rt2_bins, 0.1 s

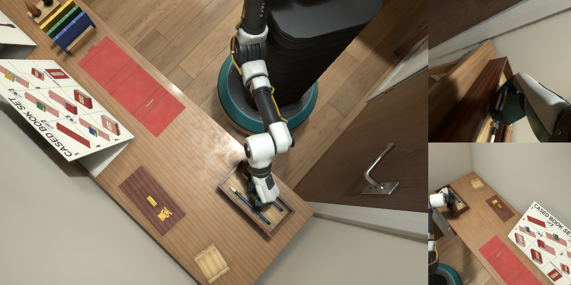R 545 -324 52, 28 -45 -85, 86 50 1, 24, tips 15 19 124, 15 73 125, 6 45 63, -10 42 56, -22 42 51. Base. Camera 493 -449 1084, -15 4 -99, 27 96 0

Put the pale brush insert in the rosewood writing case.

0 128 128 128 128 128 128 231 128 120 130 127 135 130 128 128 128 128 128 128 128 128 128 128 128 128
